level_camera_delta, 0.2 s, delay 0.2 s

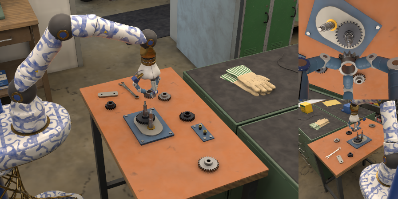R -16 940 1410, 1 100 0, -38 0 92, 26, tips 0 -22 132, 19 11 132, -16 9 132. Base. Camera 1078, -1 57 82, 100 2 0

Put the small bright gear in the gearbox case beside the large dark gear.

R504500421499498500485t500507496i489495493m510495494
